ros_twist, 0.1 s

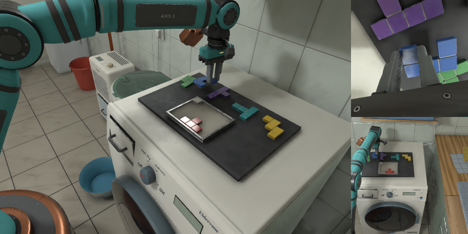R 884 -255 57, 0 0 -100, -97 24 0, 23. Camera 259 -697 483, 55 55 -63, 72 -70 1

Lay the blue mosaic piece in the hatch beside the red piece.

twist: {linear: {x: -0.227, y: -0.062, z: 0.039}, angular: {x: 0.01, y: 0.00, z: 0.26}}
gripper: {position: 0.012}
